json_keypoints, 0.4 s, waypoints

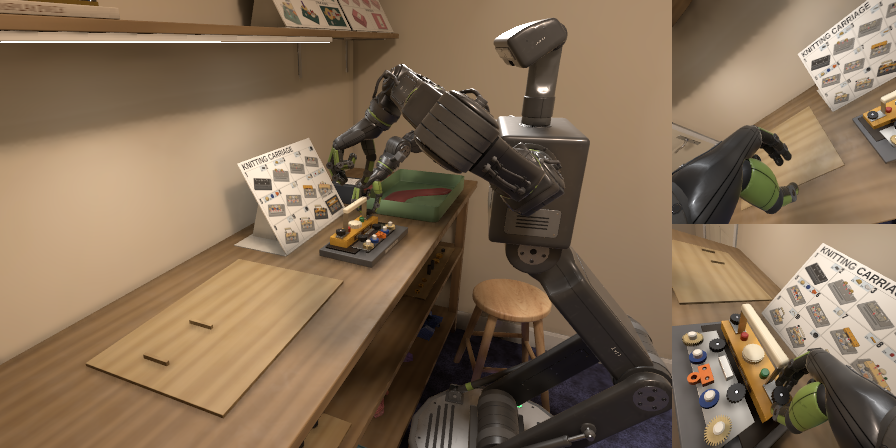R 457 -229 79, -8 19 -98, 92 39 1, 21, tips 15 29 124, 24 65 125, 6 65 125, -10 40 65, -21 39 59. L 394 190 304, -1 0 -100, -100 1 1, 31, tips 15 -23 124, 24 -69 125, 6 -70 125, -10 -40 66, -21 -39 60. Base. Camera 149 1107 574, 28 -89 -37, -96 -29 -1
{"right": {"points": [465.7, -252.4, 196.6, 437.9, -237.0, 79.1, 475.4, -221.0, 79.4], "thumb": [15.1, 28.9, 124.0], "index": [23.6, 64.6, 125.1], "middle": [6.0, 64.8, 125.0], "ring": [-9.8, 40.2, 65.1], "little": [-21.3, 38.9, 58.9]}, "left": {"points": [394.9, 190.5, 424.2, 368.0, 190.6, 304.5, 419.3, 190.2, 304.0], "thumb": [14.9, -23.3, 124.0], "index": [23.6, -69.4, 125.2], "middle": [5.7, -69.9, 125.1], "ring": [-9.7, -40.2, 66.0], "little": [-21.4, -38.8, 59.7]}, "base": [0.0, 0.0, 0.000]}

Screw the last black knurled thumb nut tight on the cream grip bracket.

{"right": {"points": [460.6, -253.6, 196.0, 444.0, -231.2, 78.6, 468.1, -226.4, 78.7], "thumb": [16.3, 41.0, 120.5], "index": [22.5, 59.2, 123.3], "middle": [6.0, 58.7, 122.5], "ring": [-9.8, 40.1, 60.9], "little": [-20.3, 39.9, 54.0]}, "left": {"points": [394.9, 190.5, 424.2, 367.9, 190.6, 304.5, 419.4, 190.2, 304.0], "thumb": [14.8, -23.3, 124.0], "middle": [5.7, -70.1, 124.3], "ring": [-9.7, -40.3, 65.6], "little": [-21.2, -38.7, 59.7]}}
